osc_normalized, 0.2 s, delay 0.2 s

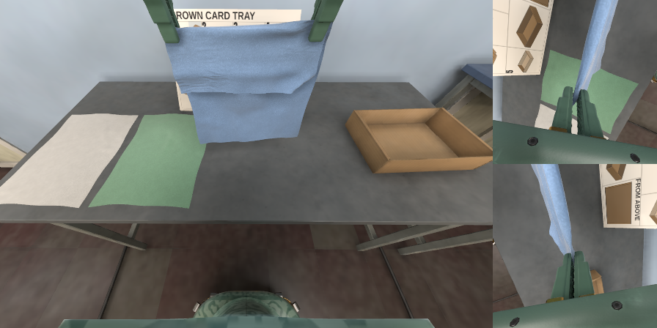R 532 -102 321, 33 2 -94, 94 4 33, 2. L 527 107 323, 33 2 -94, -94 -3 -33, 8. Base. Head 0 54. Camera 238 0 399, 58 0 -81, 0 -100 0

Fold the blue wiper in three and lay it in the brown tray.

[0.000, 0.000, 0.000, 0.000, 0.000, 0.000, 1.00, -0.002, -0.002, 0.000, 0.000, 0.000, 0.000, 0.92, 0.000, 0.000, 0.000, 0.000, 0.000]
